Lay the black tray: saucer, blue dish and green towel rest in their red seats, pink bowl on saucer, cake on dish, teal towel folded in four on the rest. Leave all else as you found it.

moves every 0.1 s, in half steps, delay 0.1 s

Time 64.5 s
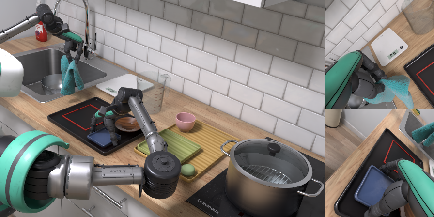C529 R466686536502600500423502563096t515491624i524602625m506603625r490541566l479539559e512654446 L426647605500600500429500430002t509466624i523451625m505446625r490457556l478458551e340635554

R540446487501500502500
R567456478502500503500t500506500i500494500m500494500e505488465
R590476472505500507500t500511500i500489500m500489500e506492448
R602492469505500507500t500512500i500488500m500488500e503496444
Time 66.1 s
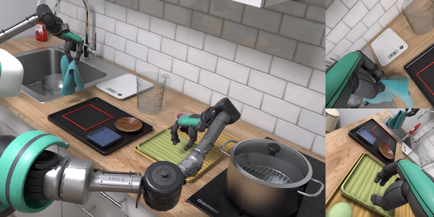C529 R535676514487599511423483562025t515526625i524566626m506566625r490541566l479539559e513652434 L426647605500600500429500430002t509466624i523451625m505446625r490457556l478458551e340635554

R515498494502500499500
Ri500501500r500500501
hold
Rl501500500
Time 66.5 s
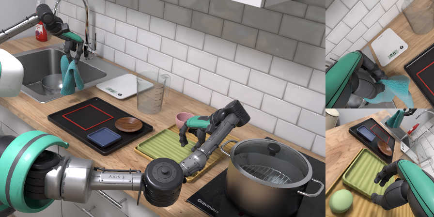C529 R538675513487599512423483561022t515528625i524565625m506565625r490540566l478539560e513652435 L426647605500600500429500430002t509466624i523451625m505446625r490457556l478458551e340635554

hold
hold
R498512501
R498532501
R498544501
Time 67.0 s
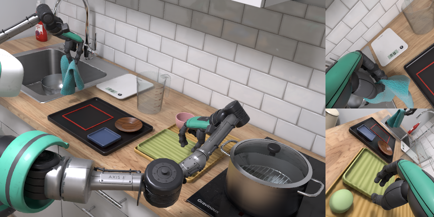C529 R538679513487599511423483562023t515528625i524565625m506565625r490540566l479539560e513653435 L426647605500600500429500430002t509466624i523451625m505446625r490457556l478458551e340635554

R497540502t500502500m500499500
R492526506t500503499
R487512509t501513497i499495499m500494498r500500498l500500498
R487508509t500503500i500497500m500497500r501500500l500500499
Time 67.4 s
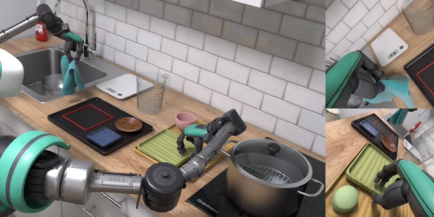C529 R536684515488599511423483562015t516533624i523563625m506562624r490540565l479539559e513654434 L426647605500600500428500430002t509466624i523451625m505446625r490457556l478458551e340635554

R488510508t500507498i500497499m500497499r500500499
R492510506t501517494i499493498m500493497r500500498l500501498
R495506503t503525489i498490496m499490495r500500497l501500497
Rt502518493i499493498m500493497r500500497l501500497
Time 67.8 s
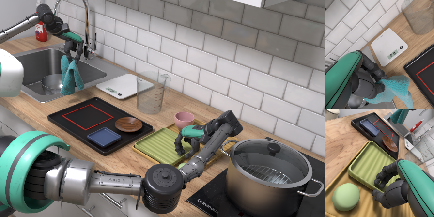C529 R535686516488599511423483562000t516543621i523558623m506557623r490540564l479540557e513655433 L426647605500600500428500430002t509466624i523451625m505446625r490457556l478458551e340635554

Ri500494499m500494498r500500497l501501498
Rt503523488i499488495m500488494r500500497l500500498
Rt503525487i498487495m499487494l500500498
Rt503527486i498486494m499486493r500500497l500500498
Rl500501498
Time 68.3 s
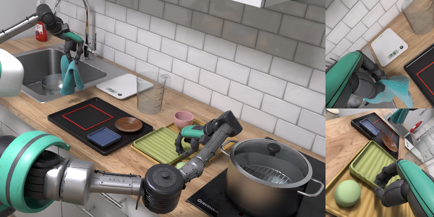C529 R535686516487599511423483562000t516543621i523557623m507556623r490540560l479540554e513655433 L426647605500600500429500430002t509466624i523451625m505446625r490457556l478458551e340635554

Rt503527485i498486494m498485493r500501497l500501498
Rl500501498
hold
Rr499501499l500501499
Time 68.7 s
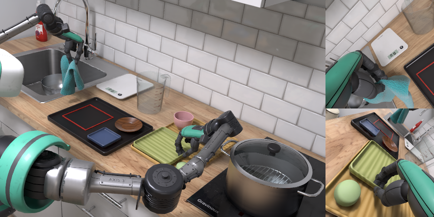C529 R535686516488599511423483561000t517543621i524556624m507556623r490541557l478541552e513655433 L426647605500600500429500430002t509466624i523451625m505446625r490457556l478458551e340635554

hold
R500484500
R498462501r500502499
R491434504
R481418508
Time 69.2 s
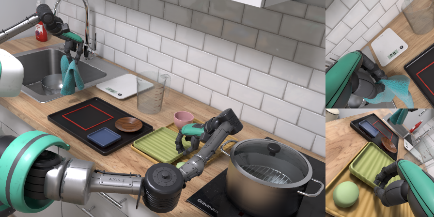C529 R535681516488599512423483561000t517544621i524557624m507556624r490542556l478542551e513654434 L426647605500600500429500430002t509466624i523451625m505446625r490457556l478458551e340635554

R455430523499500503500e500480510
R426456541502500506500t503526486i496484493m498484490
R405480553503500508500
R399494557
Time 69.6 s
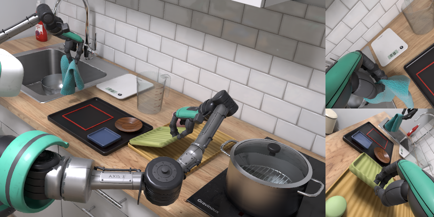C529 R525670522486598512423481562000t516545621i523558624m507557625r490543556l478542551e513651436 L426647605500600500428500430002t509466624i523451625m505446625r490457556l478458551e340635554

R397498558505502507500
R396498557506502508500t503524487m499483489e500504514
R397498555504500509500e498504518
R397498555503500508500e498502533
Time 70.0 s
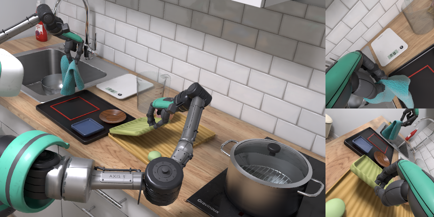C529 R504669533482597514425478562000t516544621i522558625m505556624r490543556l478542551e513652439 L426647605500600500429500430002t509466624i523451625m505446625r490457556l478458551e340635554

R386504561503498508500t505530484i499486493m500486492e497508541
R370518572503498508500t508537484i500498499m500499500e495512542
R495502511497500499500t512544486i501505503m501506505e501500497 B500500500
R529504492497498499500t515558490i502508504m501508505r500499501l501500501
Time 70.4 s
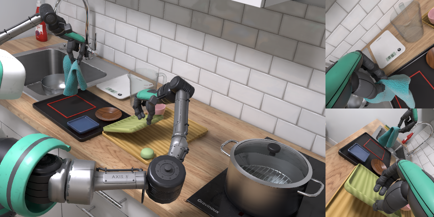C529 R494665538483598515427478565025t502505624i521545619m505544618r490543556l478542551e513651442 L428646603500600500428500431002t509466624i523451625m505446625r490457556l478458551e341635554

R525506495t514549493i502508504m501508504r500499502l501499502
Rt507517496i502508503m501507503r500499503
Rt506512498i501508503m500507503r500499503l500499503
Rr500499503l500499503
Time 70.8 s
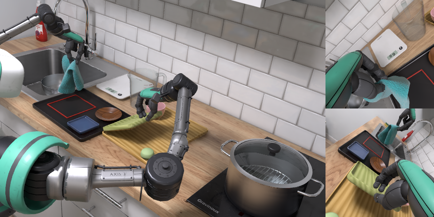C529 R499665537483597515427477565011t509528625i523555623m506553622r490542559l479541553e513651440 L427647604500600500428500430002t509466624i523451625m505446625r490457556l478458551e341635554

Rr500499503
Rm500501501l501499502
Rr500500502
hold
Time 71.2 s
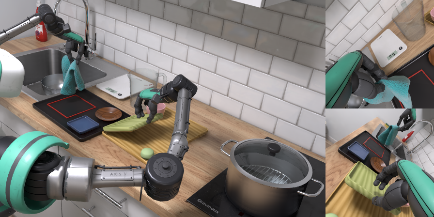C529 R498665537483597515427477564020t510522626i523558624m506556624r490541562l479539556e513651440 L427647605500600500428500430002t509466624i523451625m505446625r490457556l478458551e341635554

R490510507
hold
hold
hold
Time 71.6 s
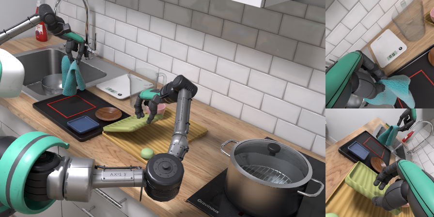C529 R498665537482597515427477564020t510522626i523558624m506556624r490541563l479539556e513651440 L427647605500600500428500431002t509466624i523451625m505446625r490457556l478458551e341635554

hold
hold
hold
hold
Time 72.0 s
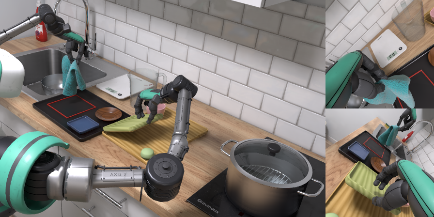C529 R498665537482597515427477564020t510522626i523558624m506556624r490541563l479539556e513651440 L427647605500600500428500431002t509466624i523451625m505446625r490457556l478458551e341635554

hold
hold
hold
hold
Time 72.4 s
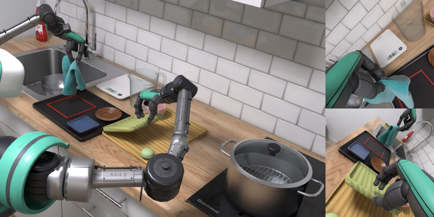C529 R498665537482597515427477564020t510522626i523558624m506556624r490541563l479539556e513651440 L427647605500600500428500431002t509466624i523451625m505446625r490457556l478458551e341635554

hold
hold
hold
hold
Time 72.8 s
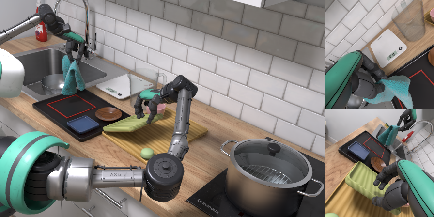C529 R498665537482597515427477564020t510522626i523558624m506556624r490541563l479539556e513651440 L427647605500600500428500431002t509466624i523451625m505446625r490457556l478458551e341635554

hold
hold
hold
hold
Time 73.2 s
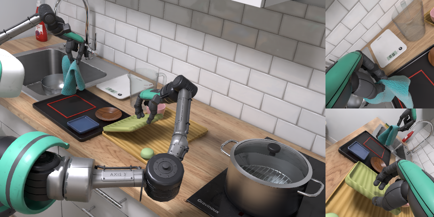C529 R498665537482597515427477564020t510522626i523558624m506556624r490541563l479539556e513651440 L427647605500600500428500431002t509466624i523451625m505446625r490457556l478458551e341635554

hold
hold
hold
hold
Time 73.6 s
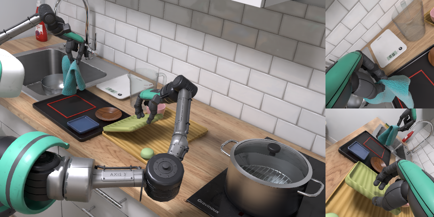C529 R498665537482597515427477564020t510522626i523558624m506556624r490541563l479539556e513651440 L427647605500600500428500431002t509466624i523451625m505446625r490457556l478458551e341635554

hold
hold
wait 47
R496520501
R504532495501500502500t506517497i500501500m500501500r500500501l500500501
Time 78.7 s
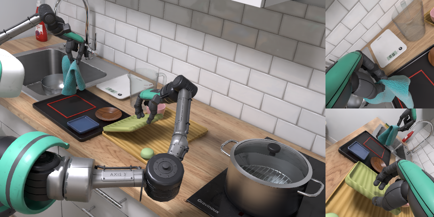C529 R499666537483597515427477564020t510522626i523558624m506556624r490541563l479539556e513651440 L427647605500600500428500431002t509466624i523451625m505446625r490457556l478458551e341635554

R507540493t506513498i501503501m500504501r500500502l500500502
R510540493500500500500t505510499i501504501m500505501
R507540493500500500500t505510499m500505501r500500502l500500502
R507542493t505512498
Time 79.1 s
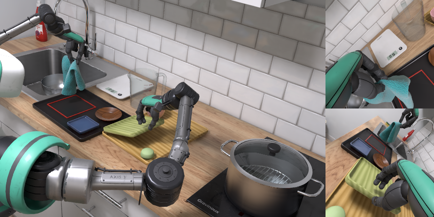C529 R501673535483597515427477565024t511522626i524561625m506561625r490541564l479539558e514653436 L427647605500600500428500430002t509466624i523451625m505446625r490457556l478458551e341635554

R507540493t506515497r500499501
R505540494t506517497r500499501
R504536495t506517497
R504530495t506517496
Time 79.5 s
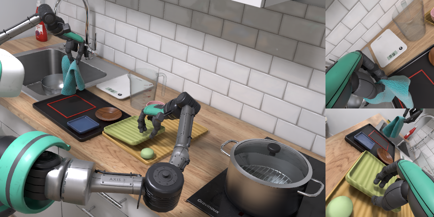C529 R503680534483597516427477565022t513525625i524562625m506562625r490540566l479539559e514655434 L427647605500600500428500430002t509466624i523451625m505446625r490457556l478458551e341635554

R502526496500500500500t506518496
R503522498499502498500t506516496i500502500m500501500
R502518499498502497500
R502512499496502498500t505513496i500501500
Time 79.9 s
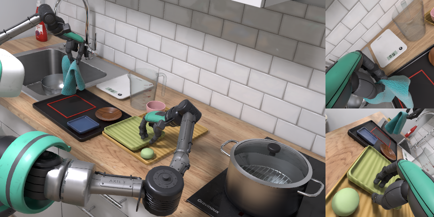C529 R504685533484598515428478566017t516531624i524563625m506563625r490540566l479539559e513656433 L427647605500600500428500431002t509466624i523451625m505446625r490457556l478458551e341635554

R500510500495502496500
R501508502
R501506502498500497500t502509498
Rt501508498
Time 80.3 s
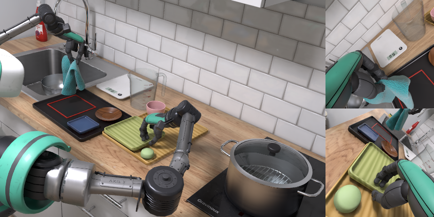C529 R505686532486598513428480567014t518534623i524563625m506563625r490540566l479539559e513656433 L427647605500600500428500431002t509466624i523451625m505446625r490457556l478458551e341635554

Rt500507498
Rt500506499
Rt500505499m501500500
Rt499504499
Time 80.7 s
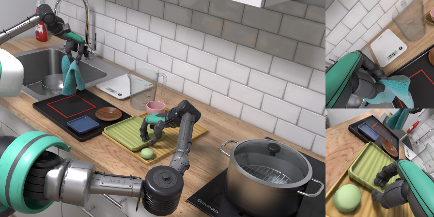C529 R505686532486598513428481567014t518534624i524563625m506563625r490540566l479539559e513656433 L427647605500600500428500430002t509466624i523451625m505446625r490457556l478458551e341635554

Rt499504499
Rt498503499
R503502498m499500500
R507504493t498501500i500497500m499497500
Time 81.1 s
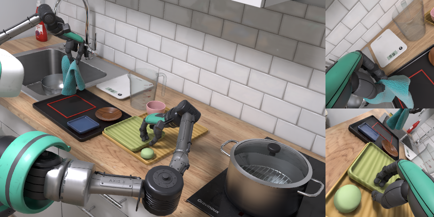C529 R505686532486598513428481567015t516533624i524563625m506563625r490540566l479539559e513656433 L427647605500600500428500430002t509466624i523451625m505446625r490457556l478458551e341635554

Rt499499500i500495500m500495500
R507502495t499498501i500495500m500495500
Ri500495500m500494500
Ri500495500m500494500
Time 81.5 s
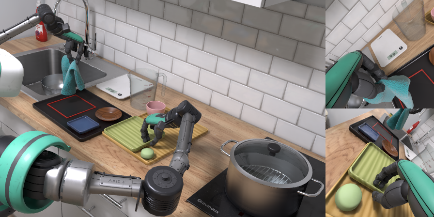C529 R506686532486598513428481566012t515532624i524558625m506559626r490540566l479539559e513656433 L427647605500600500428500430002t509466624i523451625m505446625r490457556l478458551e341635554

R503504498t500499500i500495500m500494500
Ri500494500m500493499
Rt500502500i500497500m500495499
Rt501516495i498493497m499492496r500500499l500500499
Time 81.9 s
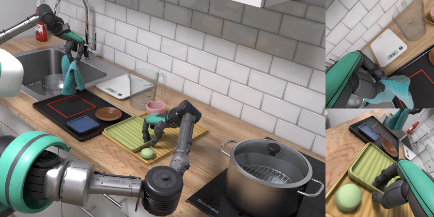C529 R505686532486598513428481566007t515531624i524552626m507554626r490540566l479539559e513656432 L427647605500600500428500430002t509466624i523451625m505446625r490457556l478458551e341635554

Rt503531488i496487494m499487493r500500497l500500497
Rt505538481i495483491m498483490l501500497
Rt505535482i495482490m498485491r500500497
Ri495481490m497484491r500500497l501501498
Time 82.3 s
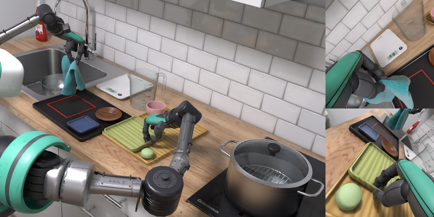C529 R506686532486598513428481567000t515538623i524551625m507551624r490540563l479539556e513656432 L427647605500600500428500431002t509466624i523451625m505446625r490457556l478458551e341635554

Rl500500498
Rr500500497l500500498
Rr500500497l500500498
hold
R512502499r500501498l500501498
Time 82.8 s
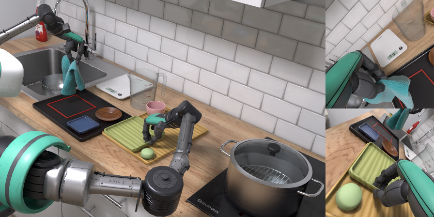C529 R506686532486598513428481567000t515538623i523551625m506551624r490540559l479540554e513656432 L427647605500600500428500431002t509466624i523451625m505446625r490457556l478458551e341635554

R521500498
R523492499501502502500
R518480498503502505500r499501498l500501499
R509466496507502507500
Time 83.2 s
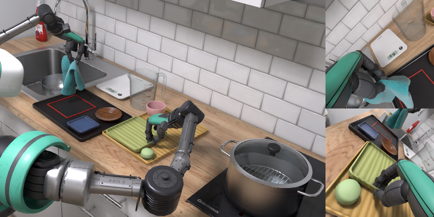C529 R509685532485598514428480567000t515538623i523551625m506551625r491541558l479541552e513656433 L427647605500600500428500430002t509466624i523451625m505446625r490457556l478458551e341635554

R505458497509502506500
R501454497508500509500m499482489r500502499l500501499e501488497
R502448499508500509500
R502450499508500509500
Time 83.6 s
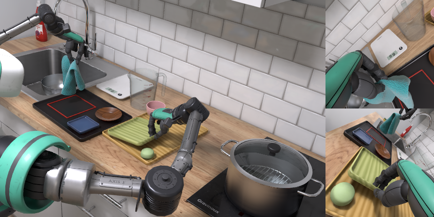C529 R509677531480596519430472566000t514539623i523551625m506553626r490542556l478542551e513654432 L427647605500600500428500431002t509466624i523451625m505446625r490457556l478458551e341635554

R501458497507500507500
R500474500505500507500
R500486500
hold
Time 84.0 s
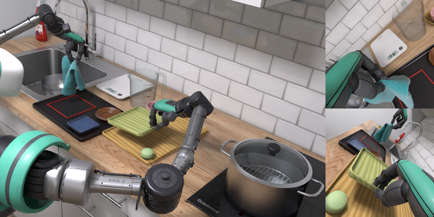C529 R509670532476594523431467565000t514539623i523551625m506552626r490543556l478542551e514654432 L427647605500600500428500431002t509466624i523451625m505446625r490457556l478458551e341635554

hold
hold
Rt505532483i495480490m499481487
hold
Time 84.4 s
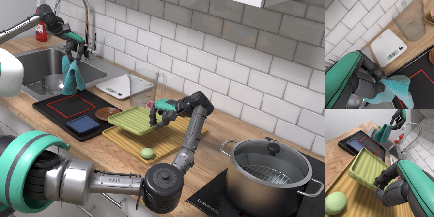C529 R509670532476594523432467565000t514539623i523551625m506552626r490543556l478542551e514654432 L427647605500600500428500430002t509466624i523451625m505446625r490457556l478458551e341635554

hold
R487498506 L485500506
R469498519 L462500516
R448498533 L438500526500502500500
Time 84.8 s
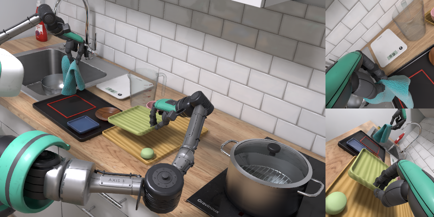C529 R508670532476594523431467565000t514539623i523551625m506552625r490543556l478542551e514654433 L425647606500600500428500430002t509466624i523451625m505446625r490457556l478458551e339636554

R430498543500502500500 L419500534
R422498549e499498527 L411502536498504501500
R420498550 L411500539
R422496549 L422500534500502500500
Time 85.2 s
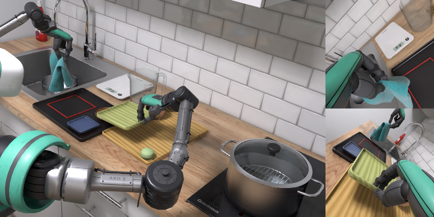C529 R493670543476595523432467566000t514539623i523551625m506552625r490543556l478542551e513654439 L407647614500600499427499432003t509466624i523451625m505446625r490457556l478458551e329638553

R421498547501502502500 L439500527500502500500
R422496549 L462500516
R422496549
R422498549501502502500e491494550 L497498499
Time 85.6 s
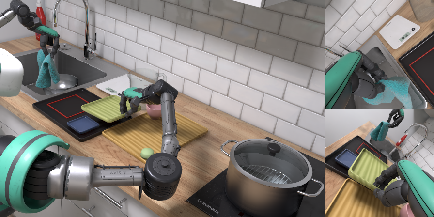C529 R479669552476594523433467566000t514539623i523551625m506552625r490543556l478542551e512655448 L399648618500600499426500433003t509466624i523451625m505446625r490457556l478458551e325639553

R422498549t506531484m499481487e488490550 Le496494498
R422498549
R422496549502502499500 L499498498
R421500547
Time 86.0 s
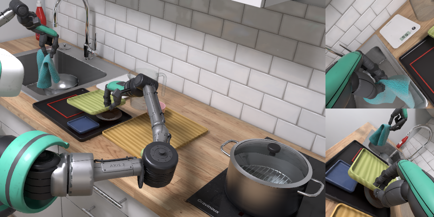C529 R463669562476594523433467567000t514539623i523552625m506552625r490543556l478542551e509653460 L398647618500600499426500433003t509466624i523451625m505446625r490457556l478458551e325638553

R422498549501504502500
R425508546e474492554
R428520544
R442530535
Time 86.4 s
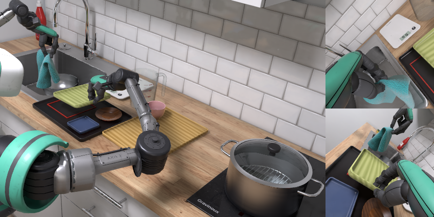C529 R447671572476594523435467568000t514539623i523552625m506552625r490543556l478542551e504652471 L398648618500600499426499433003t509466624i523451625m505446625r490457556l478458551e325638553

R459532525
R477524513
hold
hold
